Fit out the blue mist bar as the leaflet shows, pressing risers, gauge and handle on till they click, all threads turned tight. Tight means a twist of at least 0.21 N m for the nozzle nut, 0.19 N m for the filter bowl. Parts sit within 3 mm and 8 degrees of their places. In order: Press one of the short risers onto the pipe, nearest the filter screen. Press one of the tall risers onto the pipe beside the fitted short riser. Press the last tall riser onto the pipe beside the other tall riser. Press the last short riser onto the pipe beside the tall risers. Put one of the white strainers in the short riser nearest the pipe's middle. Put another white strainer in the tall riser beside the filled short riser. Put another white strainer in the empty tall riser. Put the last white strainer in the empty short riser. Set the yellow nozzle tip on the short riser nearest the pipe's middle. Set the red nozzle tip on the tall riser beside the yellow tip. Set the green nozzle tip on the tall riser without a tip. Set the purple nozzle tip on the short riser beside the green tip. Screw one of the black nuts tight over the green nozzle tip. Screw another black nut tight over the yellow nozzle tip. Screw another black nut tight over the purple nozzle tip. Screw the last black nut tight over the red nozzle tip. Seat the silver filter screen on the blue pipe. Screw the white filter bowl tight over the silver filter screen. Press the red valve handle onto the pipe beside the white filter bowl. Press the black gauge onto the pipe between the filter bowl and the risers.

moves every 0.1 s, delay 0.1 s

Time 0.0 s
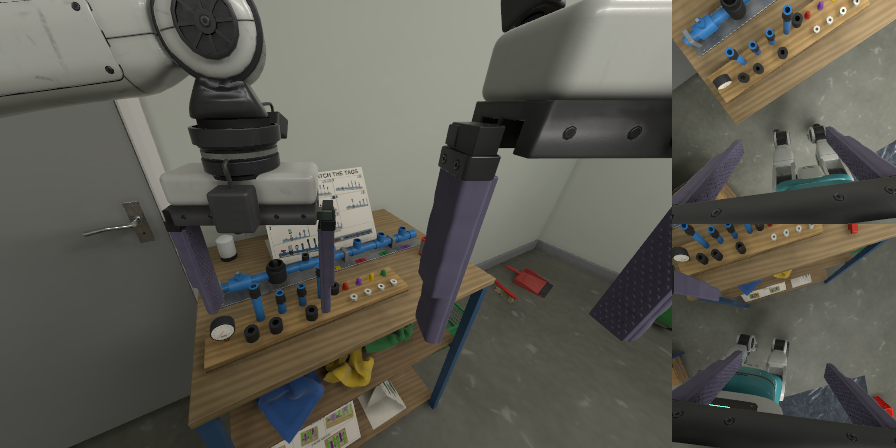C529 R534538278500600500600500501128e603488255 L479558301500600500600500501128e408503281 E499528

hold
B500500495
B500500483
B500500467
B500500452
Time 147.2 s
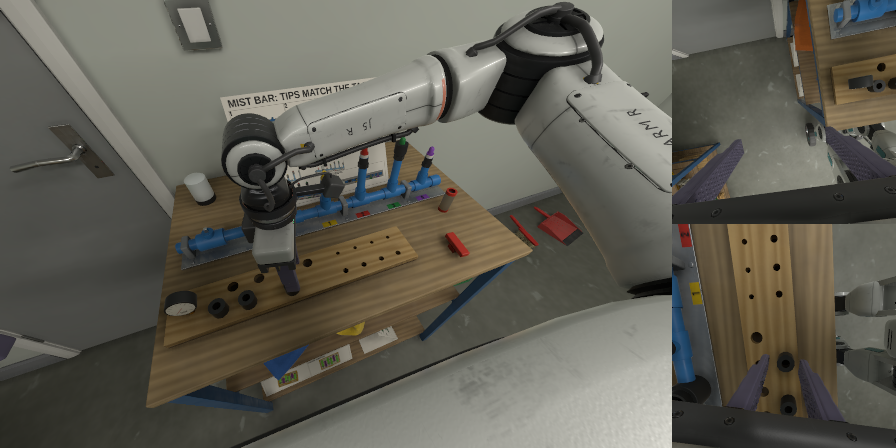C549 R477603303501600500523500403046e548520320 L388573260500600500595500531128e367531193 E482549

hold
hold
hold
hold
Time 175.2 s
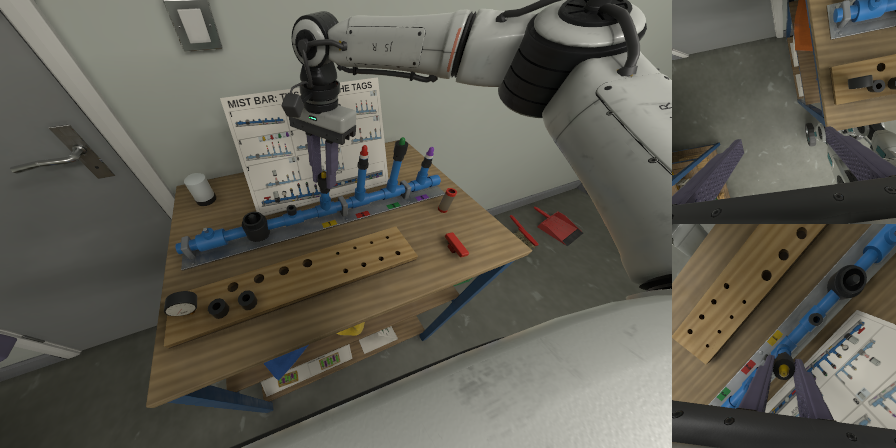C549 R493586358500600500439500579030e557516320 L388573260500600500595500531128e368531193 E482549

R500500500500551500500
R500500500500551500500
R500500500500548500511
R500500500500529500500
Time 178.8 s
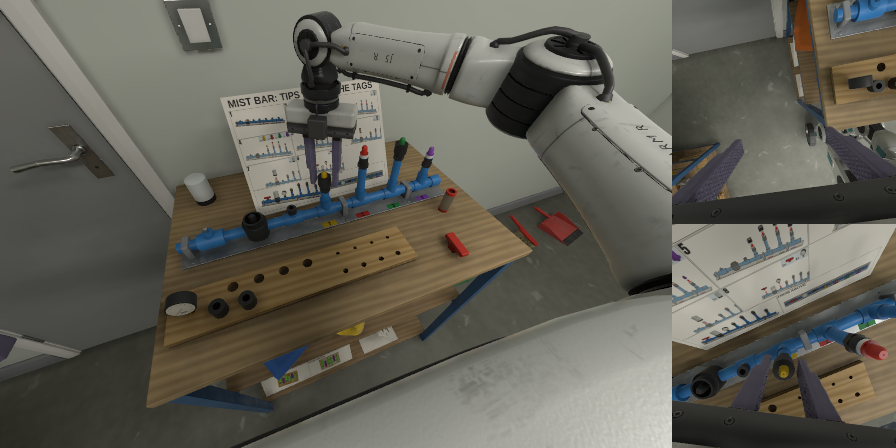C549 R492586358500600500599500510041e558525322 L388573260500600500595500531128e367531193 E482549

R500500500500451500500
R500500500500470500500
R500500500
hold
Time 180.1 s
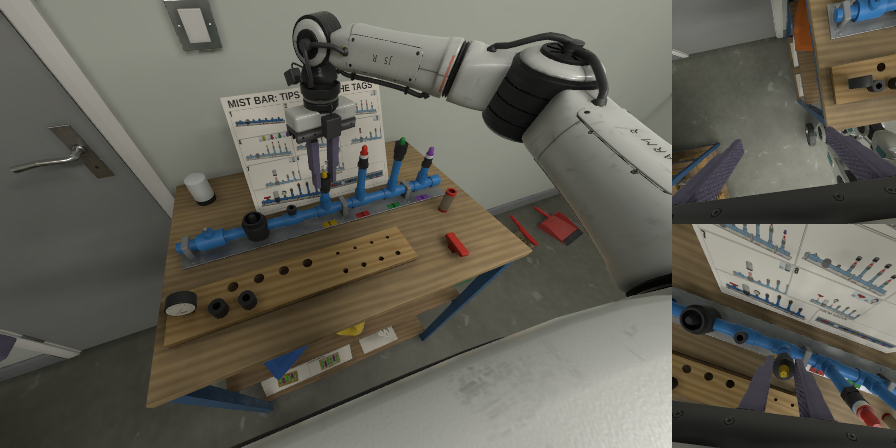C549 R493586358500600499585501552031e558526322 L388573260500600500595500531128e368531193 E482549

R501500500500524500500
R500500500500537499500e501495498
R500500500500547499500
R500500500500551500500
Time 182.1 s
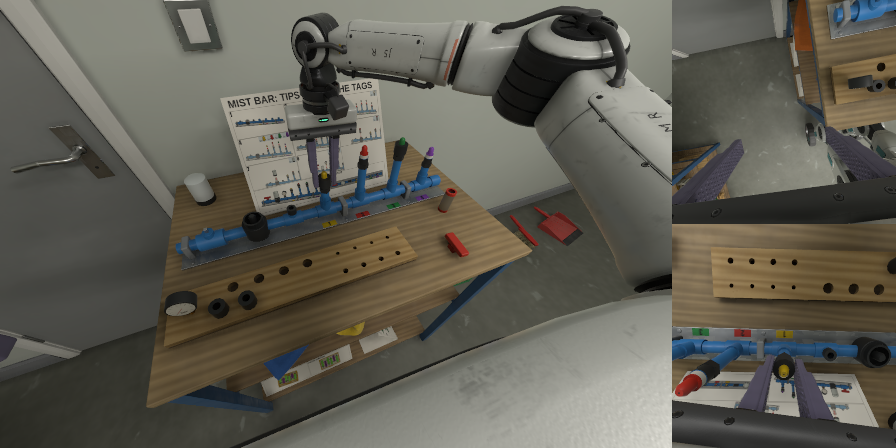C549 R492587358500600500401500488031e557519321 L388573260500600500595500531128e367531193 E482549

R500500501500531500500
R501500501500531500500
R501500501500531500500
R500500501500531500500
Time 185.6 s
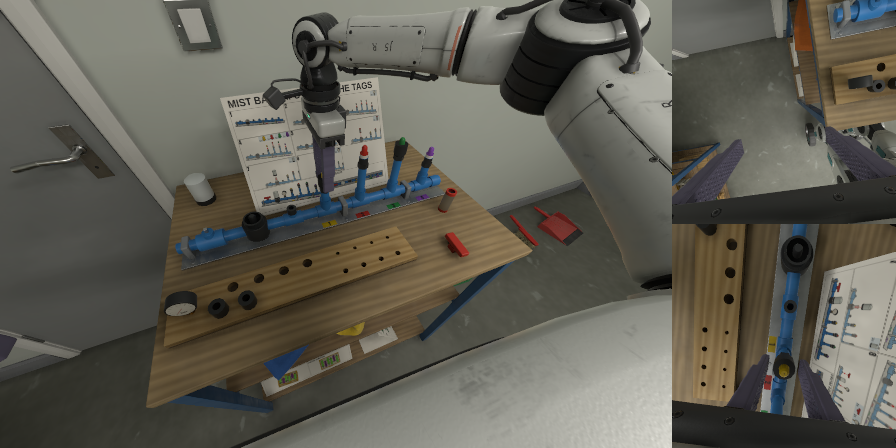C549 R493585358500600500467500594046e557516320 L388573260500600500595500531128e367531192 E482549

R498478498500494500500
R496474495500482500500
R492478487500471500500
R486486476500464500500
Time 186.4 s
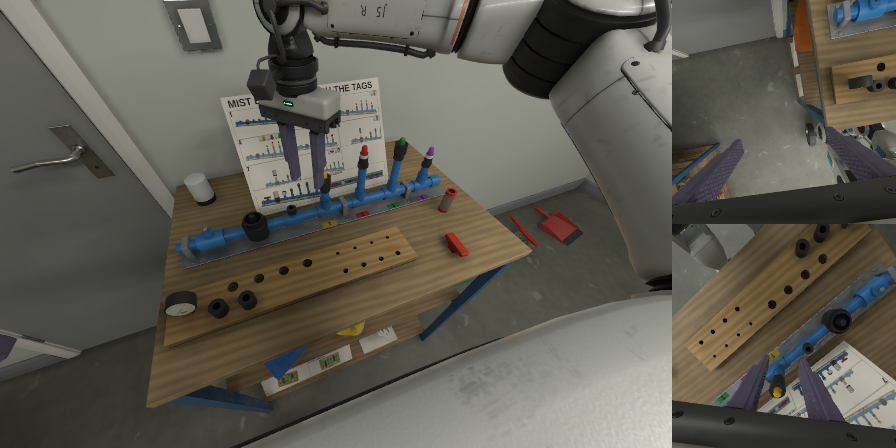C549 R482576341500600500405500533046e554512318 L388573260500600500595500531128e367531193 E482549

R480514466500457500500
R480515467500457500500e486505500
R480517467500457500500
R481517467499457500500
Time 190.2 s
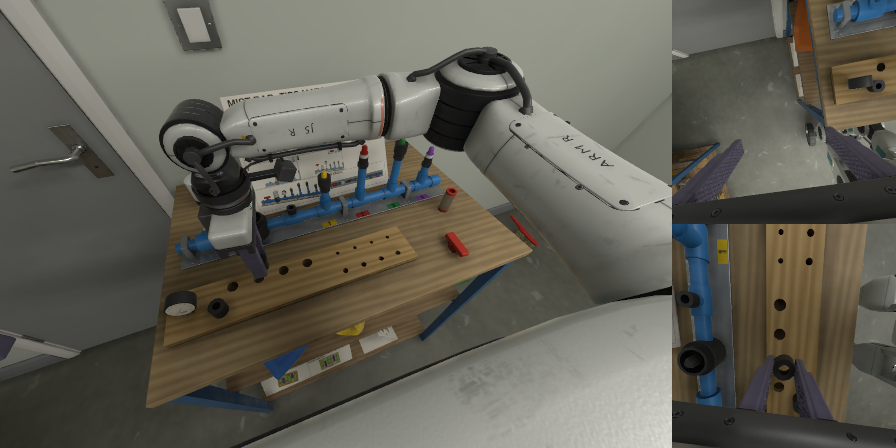C549 R466594315500600499523500403031e540525319 L388573260500600500595500531128e367531193 E482549

R524474537
R525475536e523487502
R526475536e521488501
R527476535e521490500
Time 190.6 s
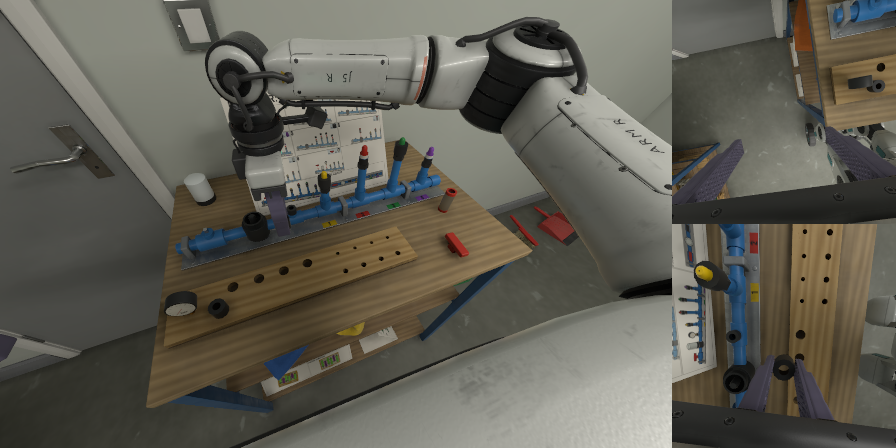C549 R475585329500600499523499403031e550521321 L388573260500600500595500531128e367531192 E482549

R528476535
R529476534
R530476533
R531477532
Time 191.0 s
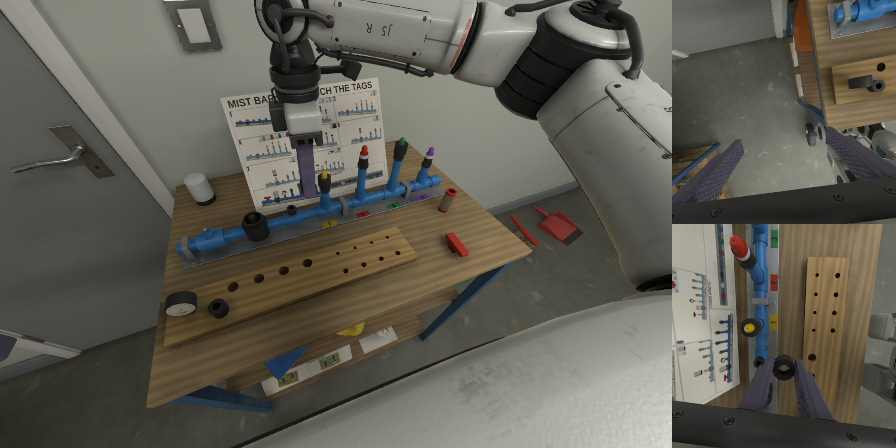C549 R489574344500600499523499403031e559517320 L388573260500600500595500531128e367531192 E482549

R533478532
R534479531
R535481531
R536485530
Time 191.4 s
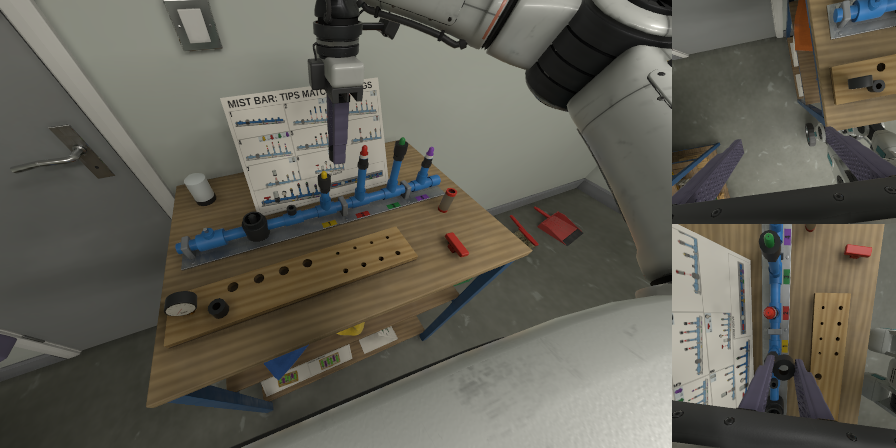C549 R506563360500600499523499403031e565515319 L388573260500600500595500531128e367531192 E482549

R535491527
R526501519
R515510511
R506509505
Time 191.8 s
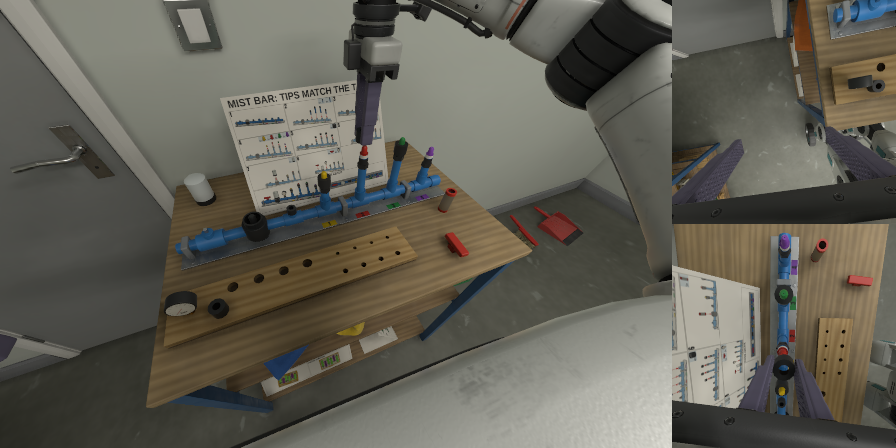C549 R516565367500600499523499403031e570515319 L388573260500600500595500531128e367531192 E482549

hold
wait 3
R500501500
R500502500
R500504500
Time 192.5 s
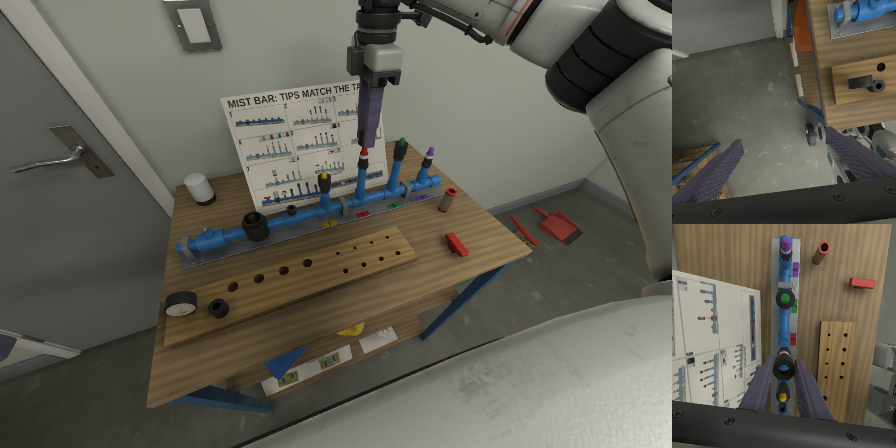C549 R516565367500600500523500403031e570516319 L388573260500600500595500531128e367531193 E482549

R500505500
R500505500
R500505500
R500506500
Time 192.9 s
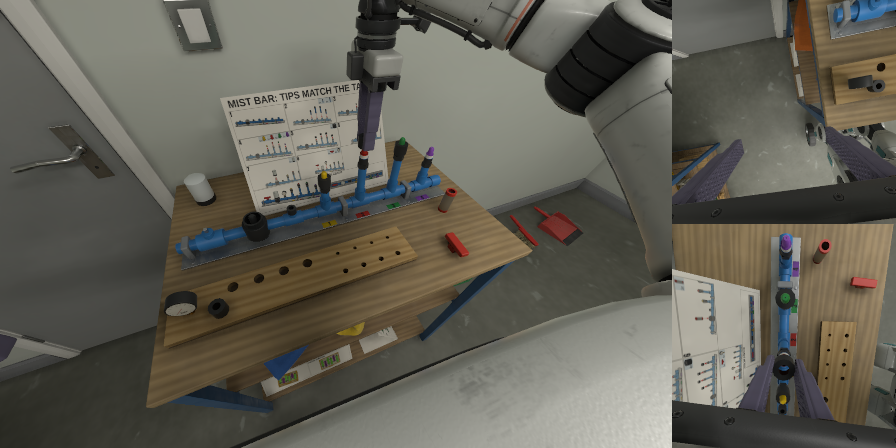C549 R516567367500600500523500403031e571517319 L388573260500600500595500531128e367531193 E482549

R500506500
R500506500
R500505500
R500505500
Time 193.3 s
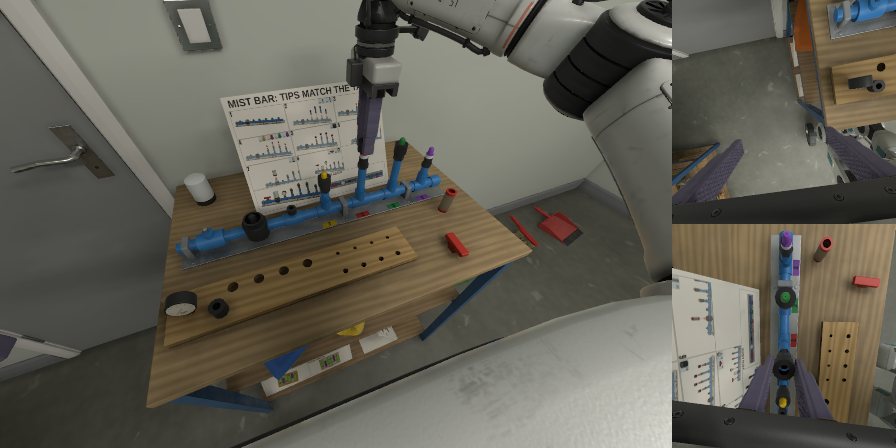C549 R516570367500600499523499403031e571518319 L388573260500600500595500531128e367531193 E482549

R500505500
R500506500
R500506500
R500506500
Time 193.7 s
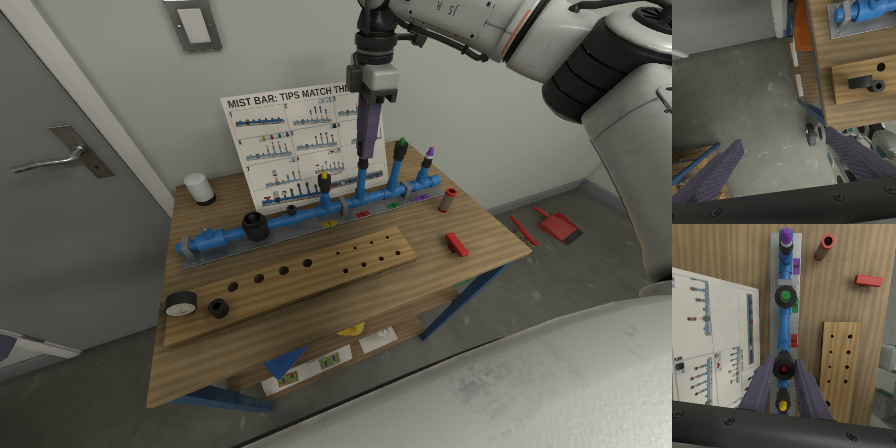C549 R516572367500600500523500403031e572519319 L388573260500600500595500531128e367531193 E482549

R501505500
R501505500
R500507500
R500508501
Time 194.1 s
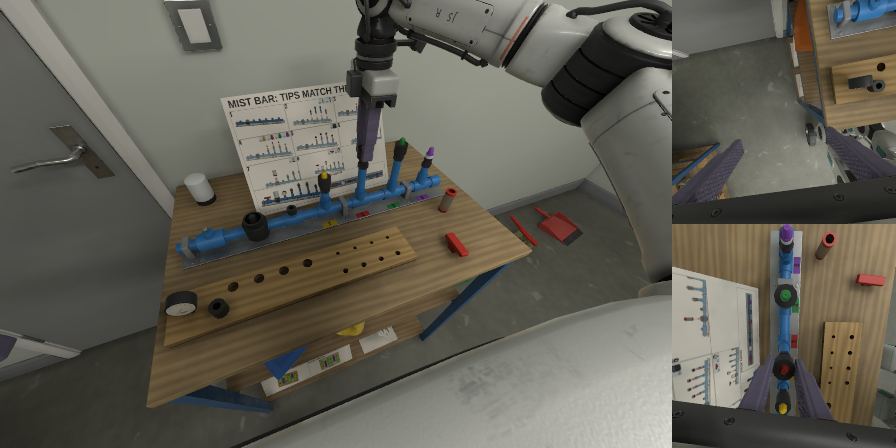C549 R516574367500600500523500403031e572521320 L388573260500600500595500531128e368531193 E482549

R500505500
R500505500
R500507500
R500500500
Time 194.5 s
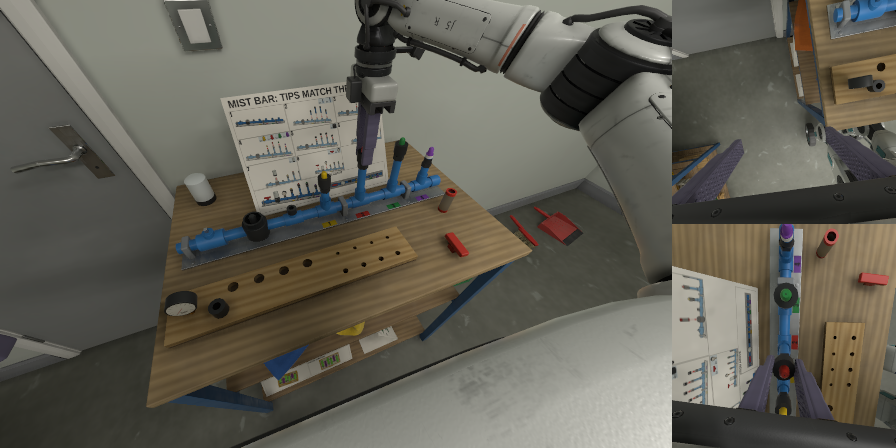C549 R516576368500600500523500403031e572521320 L388573260500600500595500531128e367531193 E482549

hold
hold
hold
hold
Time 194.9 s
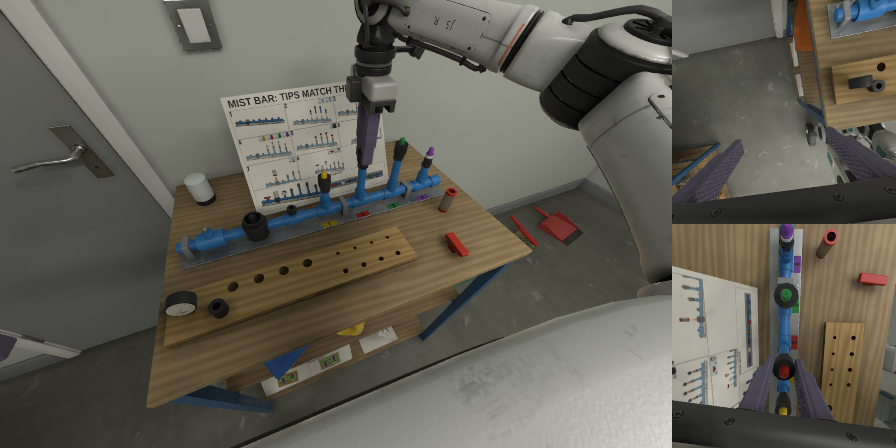C549 R516576367500600500523500403031e572521320 L388573260500600500595500531128e367531193 E482549

hold
R500491500
R500480500
R500473500
R504472501
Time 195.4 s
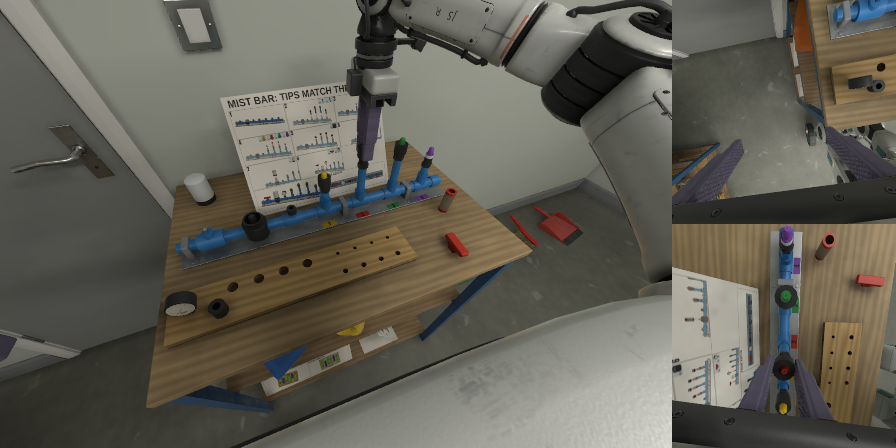C549 R516570367500600500523500403031e571518319 L388573260500600500595500531128e367531193 E482549

R515477506
R528485511
R540492515
R548498518
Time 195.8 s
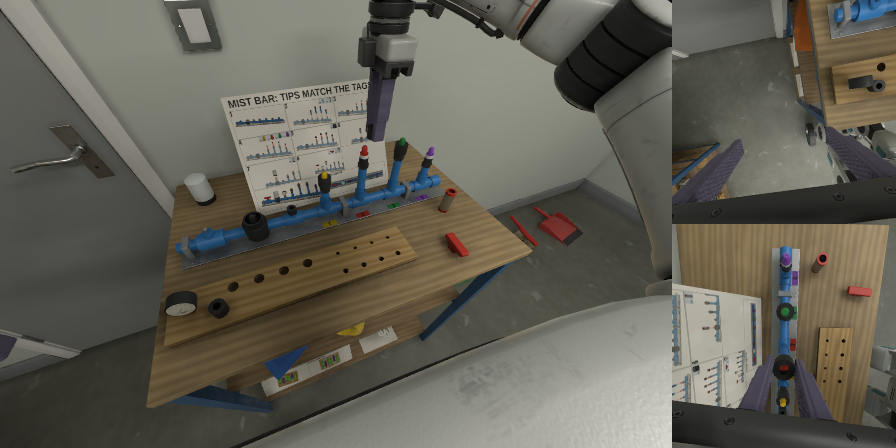C549 R525561371500600500524500403031e575515318 L388573260500600500595500531128e368531193 E482549

R551502519
R551505519
R549508519
R547511519
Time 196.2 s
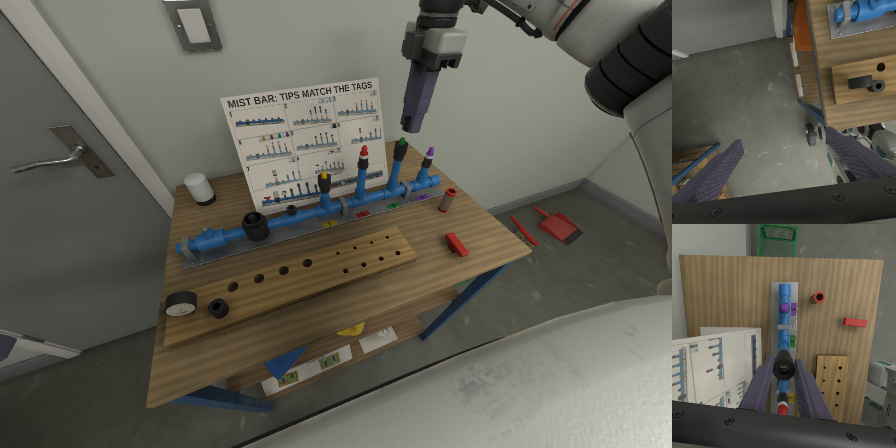C549 R547562379499600499523499403031e582517316 L388573260500600500595500531128e367531192 E482549

R538516515501500499500
R527522511
R514526506
R504526501
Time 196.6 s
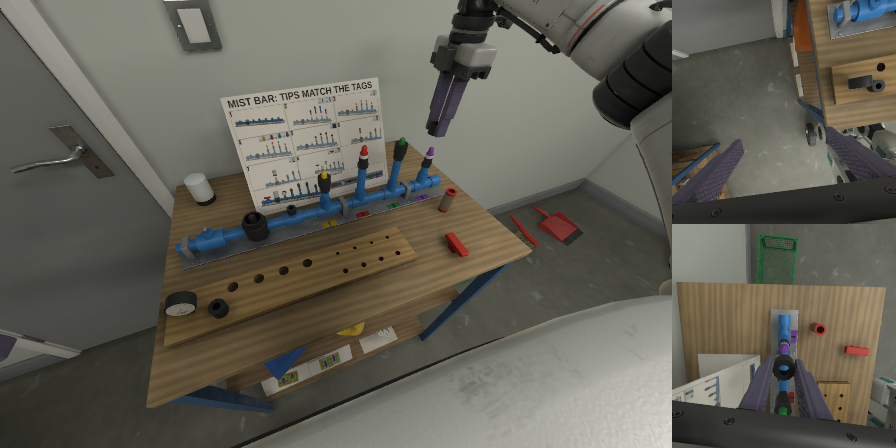C549 R563572385500600500524500403031e586521316 L388573260500600500595500531128e367531192 E482549

R500515500
R499504500
R499500500
hold
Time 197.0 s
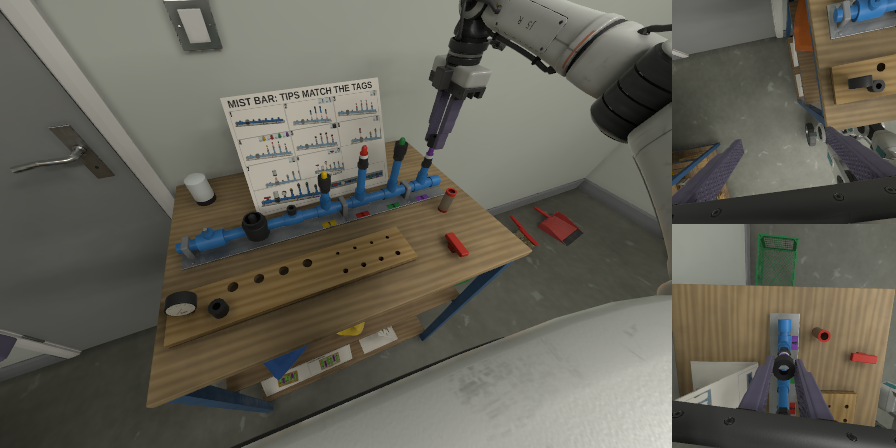C549 R563576385500600500524500403031e587523316 L388573260500600500595500531128e367531192 E482549

hold
R500501500
R500503500
R500505499
R500505499
R500505500
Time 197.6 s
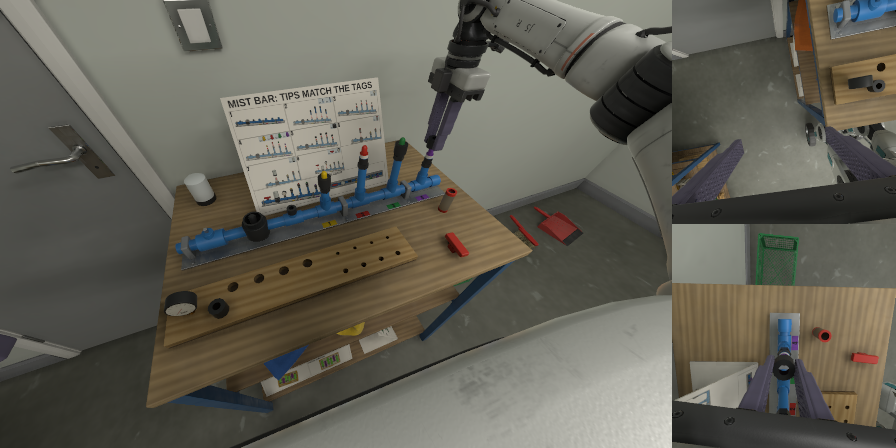C549 R563578385500600500524500403031e588524315 L388573260500600500595500531128e367531193 E482549

R500505500
R500505500
R500506500
R500506500
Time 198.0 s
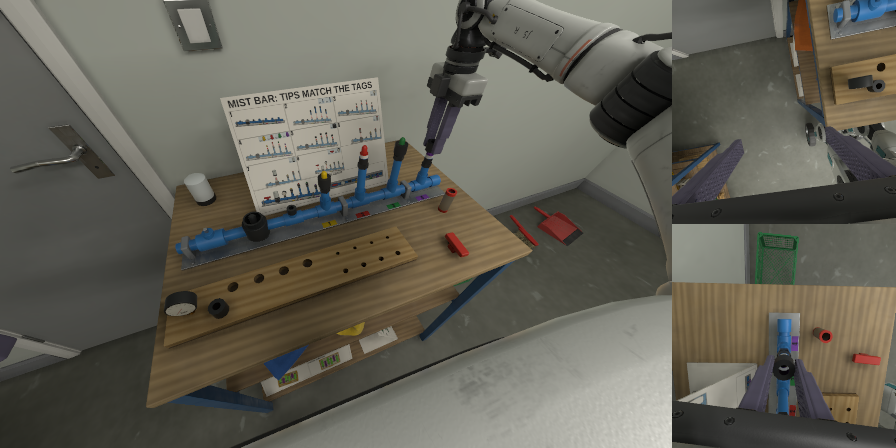C549 R563580385500600500523500403031e588525315 L388573260500600500595500531128e367531193 E482549

R500505500
R500505500
R500506500
R500506500
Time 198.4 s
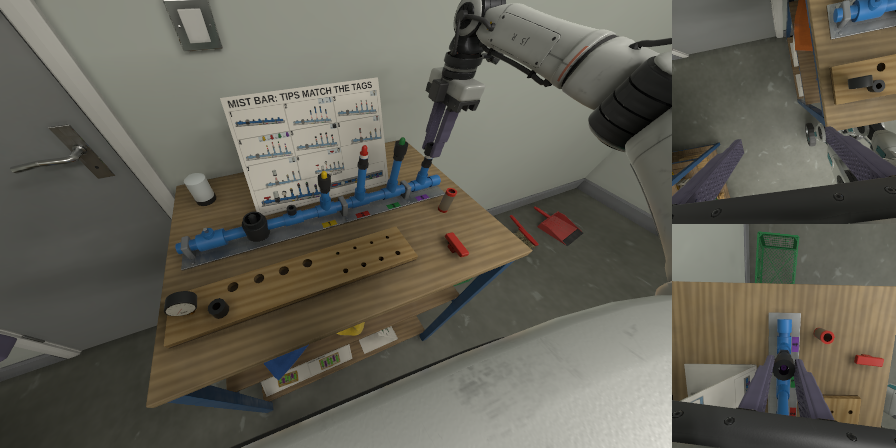C549 R563583385500600500524500403031e589526315 L388573260500600500595500531128e367531193 E482549

R500505500
R500505500
R500505500
R500506500
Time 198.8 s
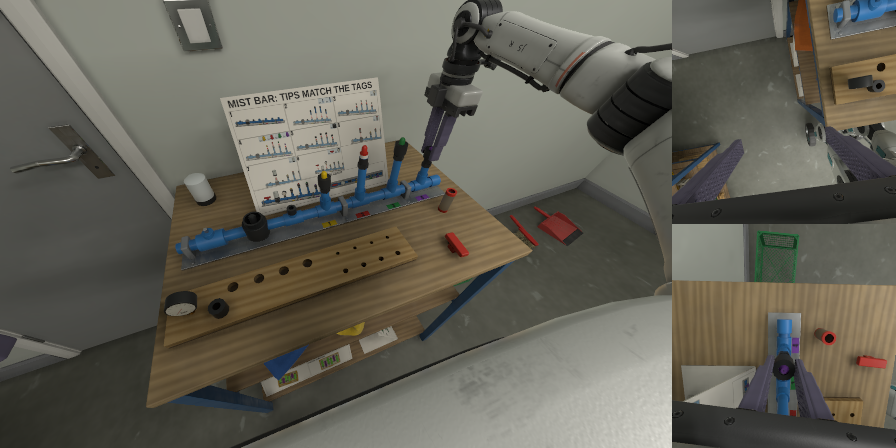C549 R563585385500600500524500403031e589527315 L388573260500600500595500531128e367531193 E482549

R500506500
R500507500
R500500500
hold
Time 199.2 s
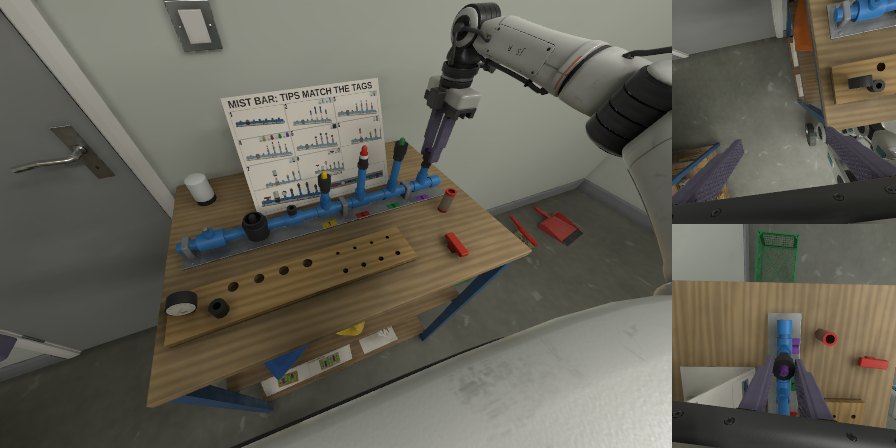C549 R563586385500600500523500403031e589528315 L388573260500600500595500531128e368531193 E482549

hold
hold
hold
hold
R499500500500511500500
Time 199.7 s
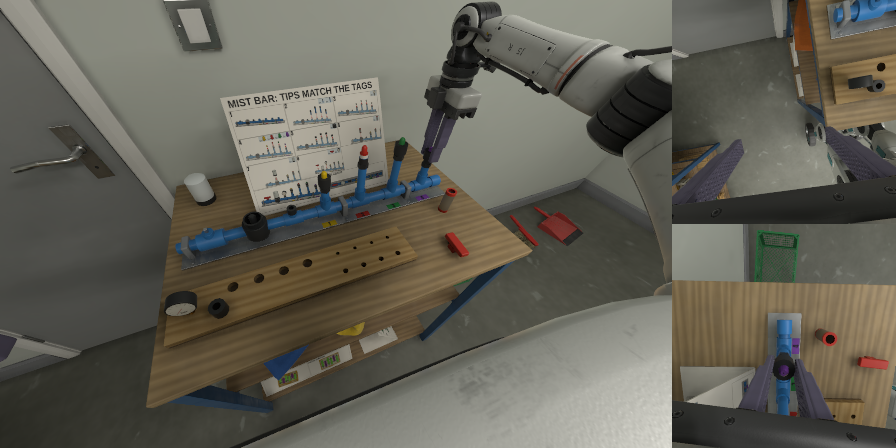C549 R563586385500600500523500403031e590527315 L388573260500600500595500531128e367531193 E482549

R499500500500524500500
R499500500500537500500
R500500500500547500500
R500500500500552500500
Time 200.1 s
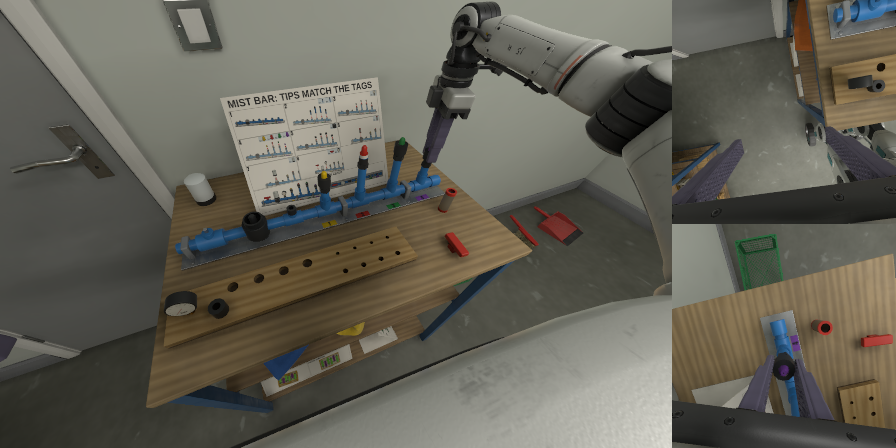C549 R563586385500600500480500402031e589528315 L388573260500600500595500531128e367531193 E482549

R500500500500553500500
R499500501501552500500
R500500501501552500500
R500500501500553500500
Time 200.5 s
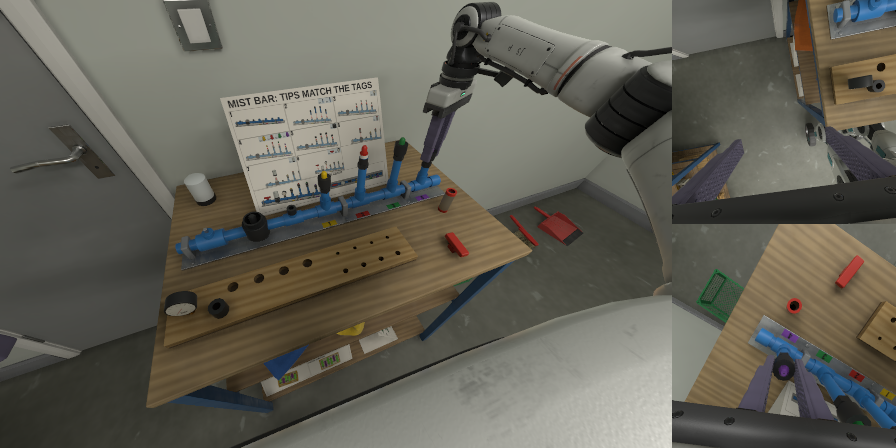C549 R563586385500600500415500447031e589528315 L388573260500600500595500531128e367531193 E482549

R500500501500553500500
R500500501501552500500
R500500501501553500500e501496500
R500500501500553500500
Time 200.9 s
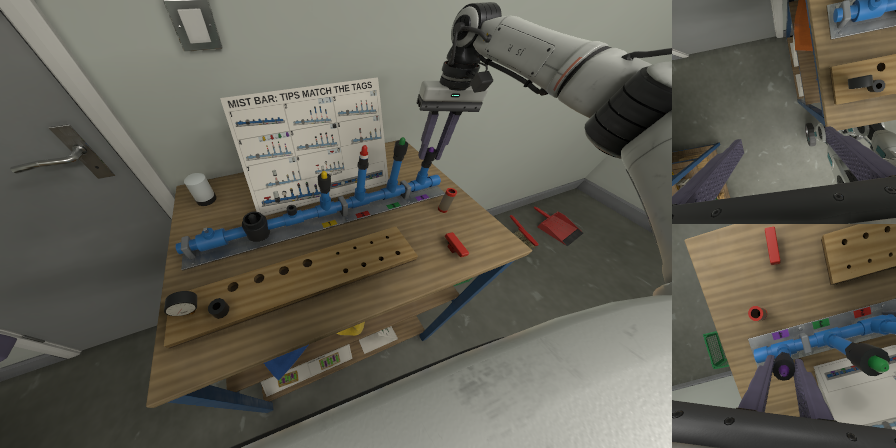C549 R563586385500600500406500535031e590527315 L388573260500600500595500531128e367531193 E482549

R500500501500552500500
R500500501500552499500
R500500501500553500500
R500500500500553500500
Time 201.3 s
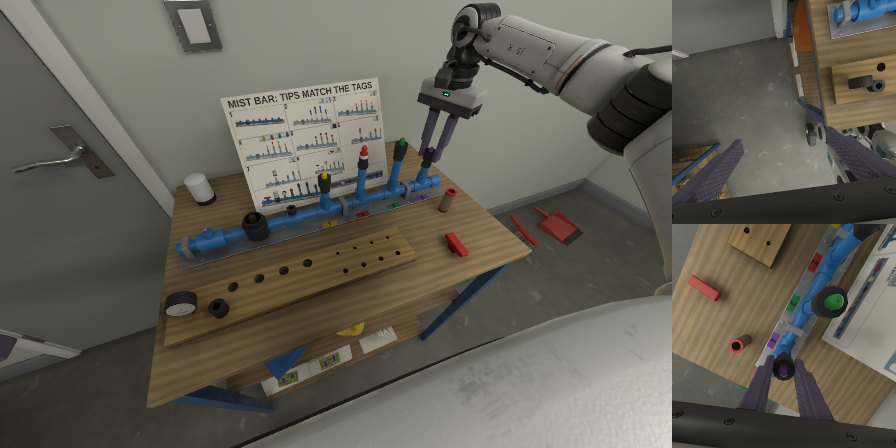C549 R563586385500600500461500592031e590527315 L388573260500600500595500531128e367531193 E482549

R500500500500553499500
R500500500500552499500
R501500500500552500500
R501500500500553500500
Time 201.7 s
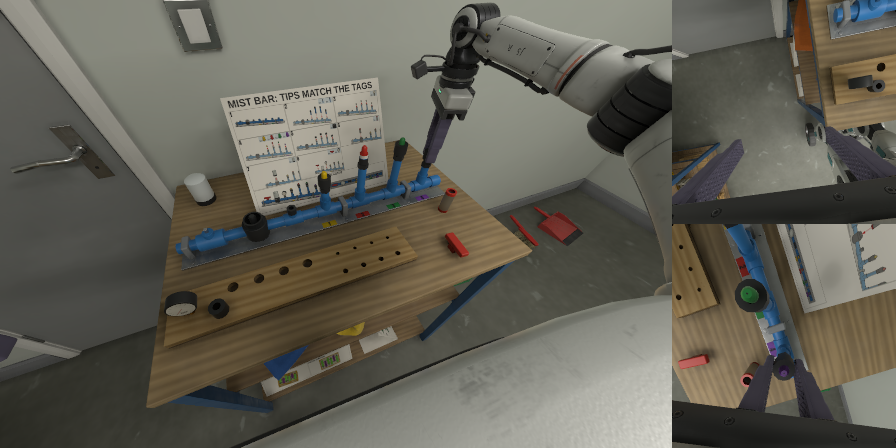C549 R563586385500600500540500592031e590527315 L388573260500600500595500531128e367531192 E482549

R500500500500550500510
R500500500500530500500
R500500500500510500500
hold
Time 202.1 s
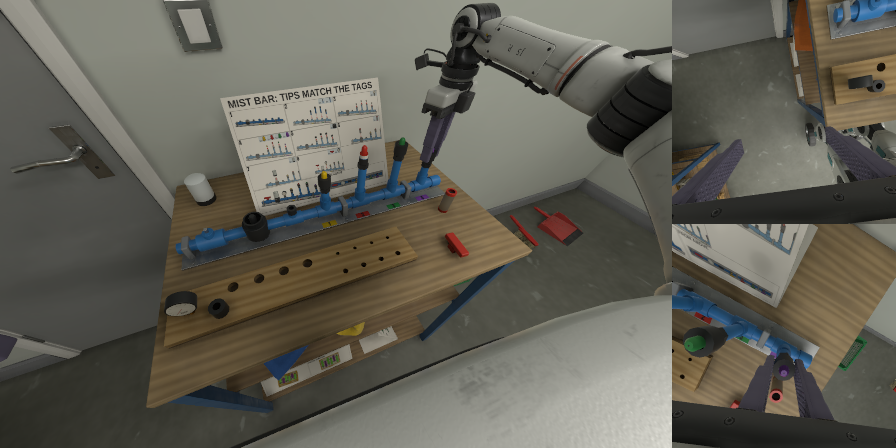C549 R563586385500600500578500563031e590527315 L388573260500600500595500531128e367531192 E482549

hold
hold
R500500500500498500500
R500500500500489500500
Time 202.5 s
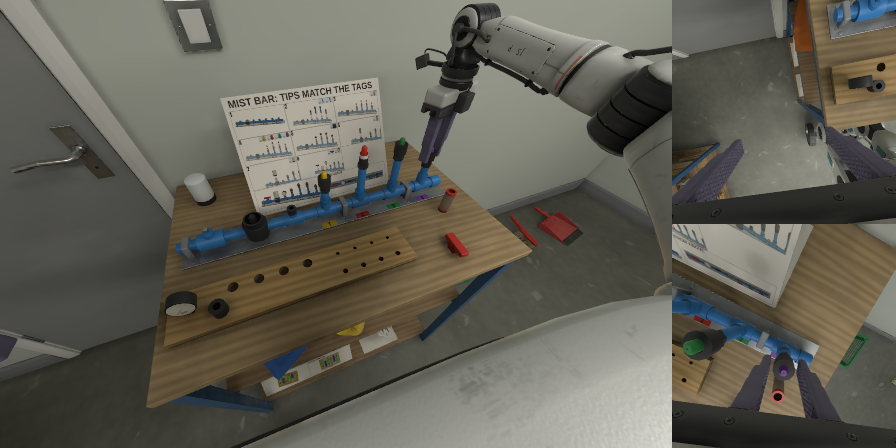C549 R563586385500600500578500563041e590527315 L388573260500600500595500531128e367531192 E482549

R500500500500477500500
R500500500500464500500
R500500500500454500500
R500500500500449500500e499497501
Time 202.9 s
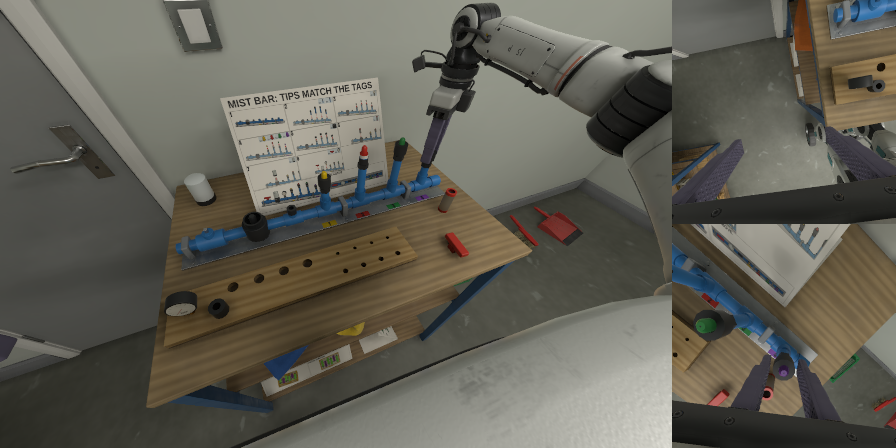C549 R562586385500600500535500594041e590528315 L388573260500600500595500531128e367531192 E482549

R501500500500448500500
R500500500500449500500
R500500500500449500500
R500500500500449500500
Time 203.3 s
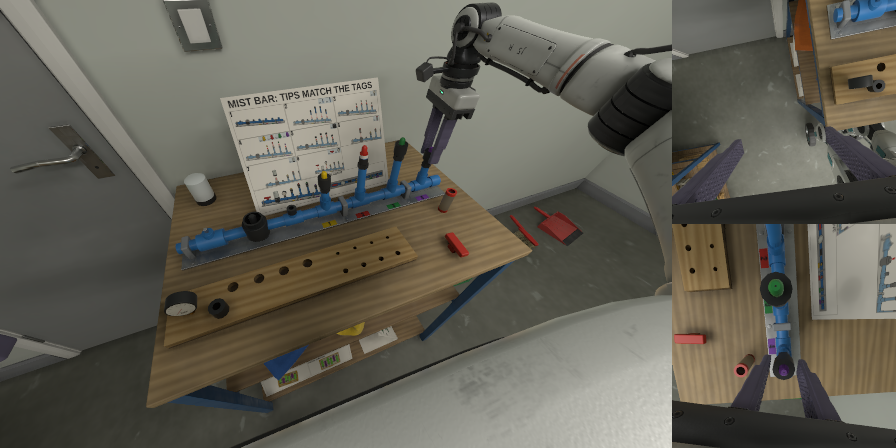C549 R563586385500600500467500594041e589527315 L388573260500600500595500531128e367531193 E482549

R500500500500449500500
R500500500500449500500
R500500500500448500500
R500500500500448500500
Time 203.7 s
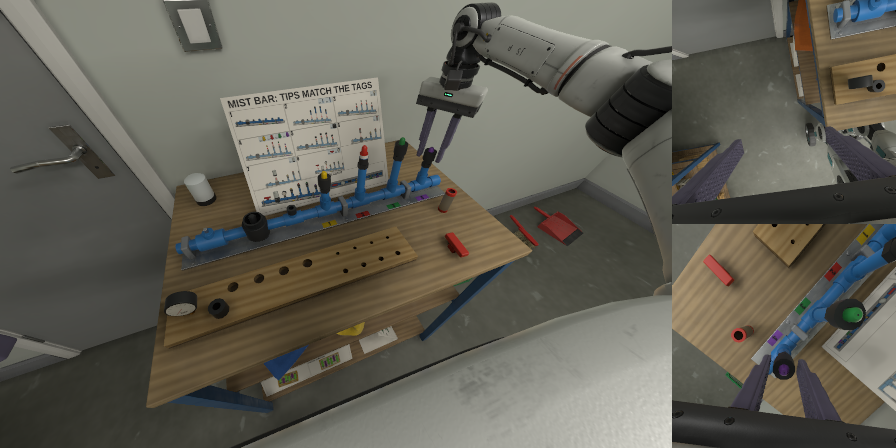C549 R563586385500600500406500533041e589528315 L388573260500600500595500531128e367531192 E482549

R500500500500449500500
R500500500500449500500
R499500500500449500500
R499500500500449500500
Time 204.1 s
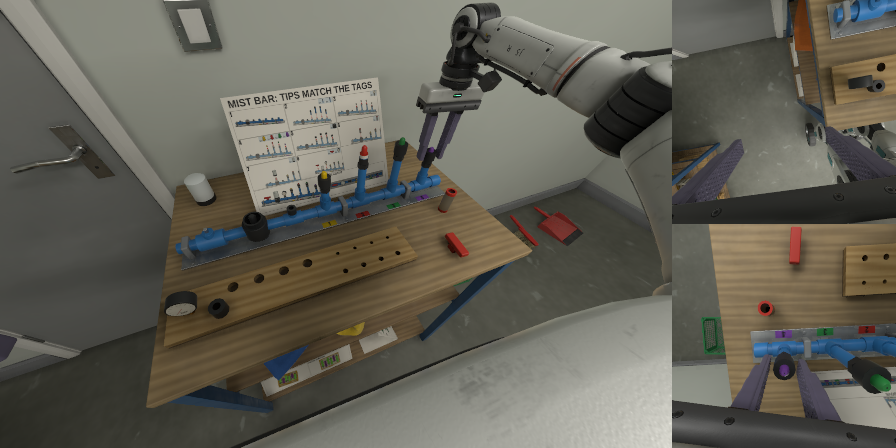C549 R563586385500600500410500456041e589528316 L388573260500600500595500531128e367531192 E482549

R500500500500449501500
R500500500500449501500
R500500500500448500500
R500500500500448500500e500496499
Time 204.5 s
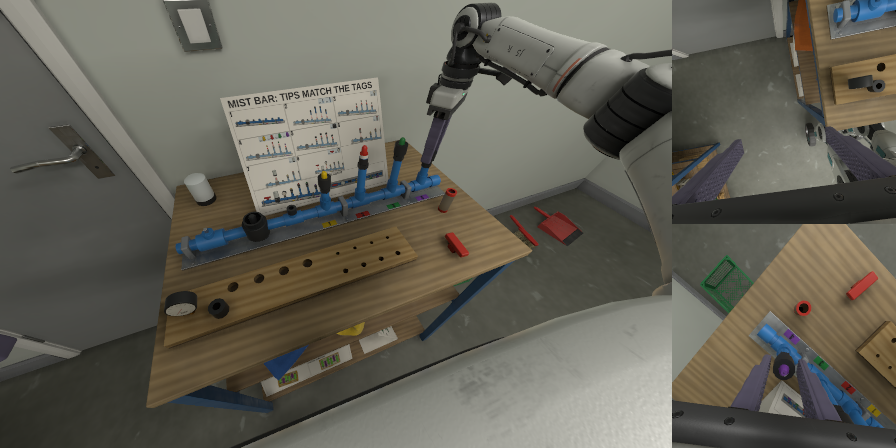C549 R562586385500600500469500405041e589529315 L388573260500600500595500531128e367531192 E482549

R500500500500449500500
R501500500500449500500
R500500500500449500500
R500500500500449500500
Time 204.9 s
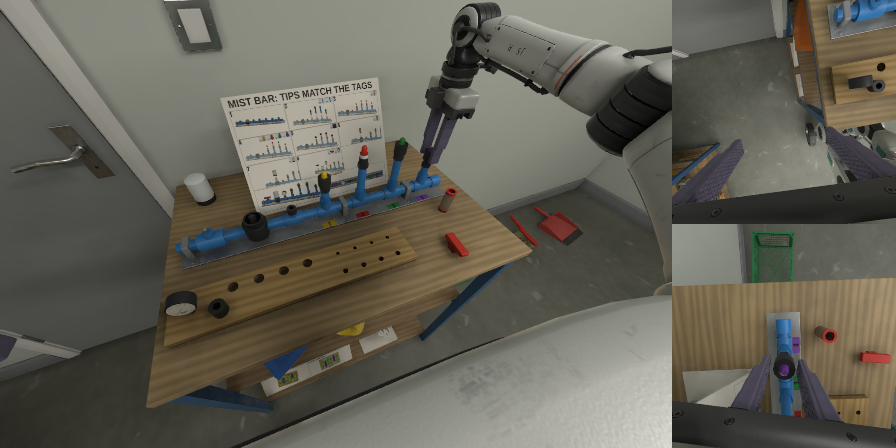C549 R563586385500600500546500411041e590528315 L388573260500600500595500531128e367531192 E482549

R500500500500449500500
R500500500500449500500
R500500500500449500500
R500500500500448500500
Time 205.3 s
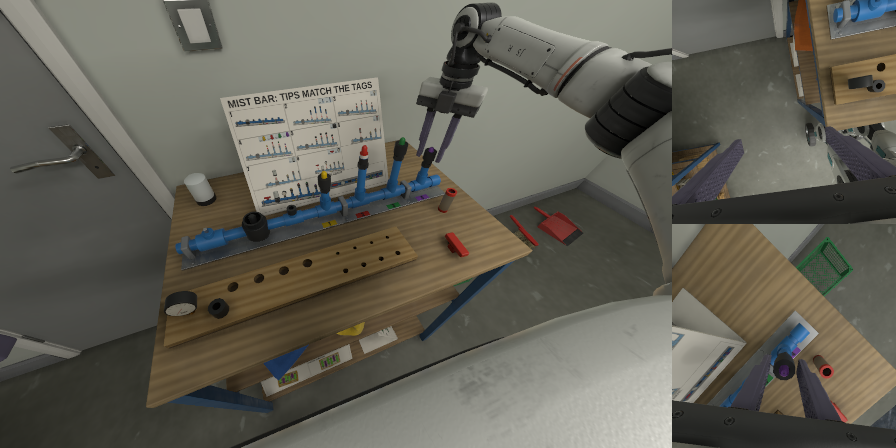C549 R563586385500600500595500470041e590528315 L388573260500600500595500531128e367531193 E482549

R500500500500452500500
R500500500500471499500
R500500500500490499500
hold
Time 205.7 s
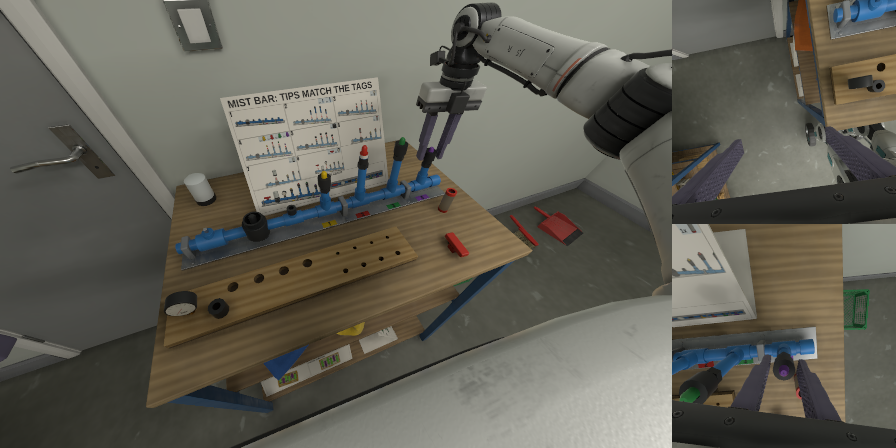C549 R563586385500600500599500516041e589528316 L388573260500600500595500531128e368531193 E482549

R500500500500501500460
hold
hold
hold
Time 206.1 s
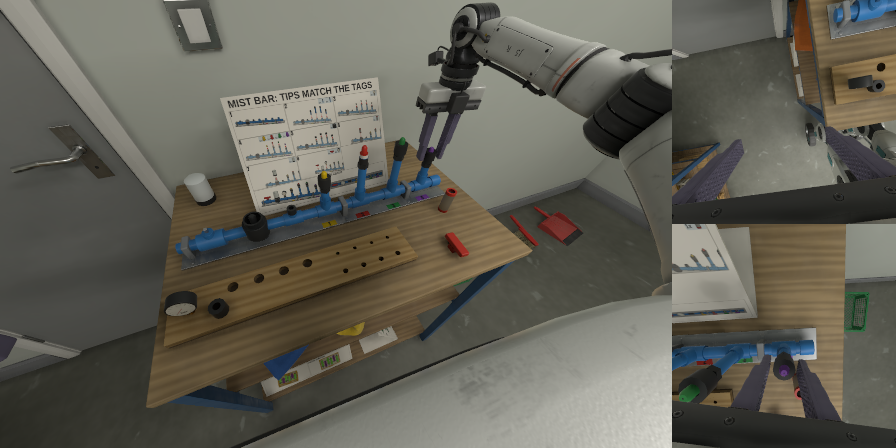C549 R563586385500600500599500516031e589528316 L388573260500600500595500531128e367531193 E482549

hold
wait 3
R500500500500511500500
R500500500500524500500
R500500500500536500500
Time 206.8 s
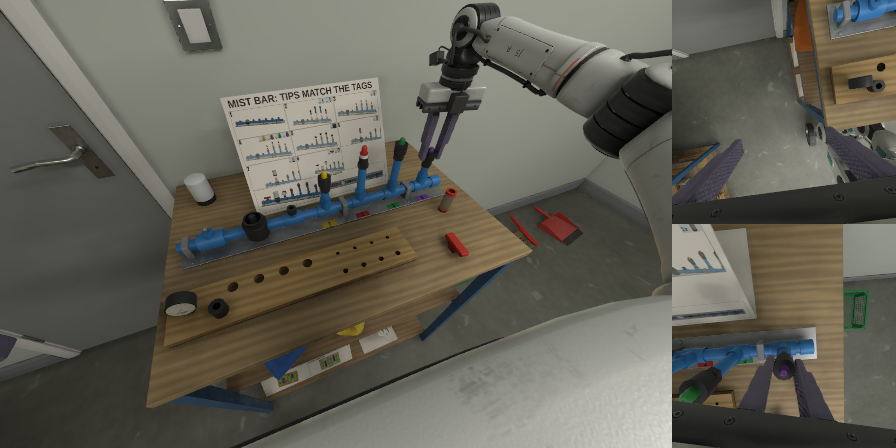C549 R563586385500600500600500503031e589528316 L388573260500600500595500531128e367531193 E482549

R500500500500546500500
R500500500500550500500
R500500500500551500500
R500500500500552500500e500497500
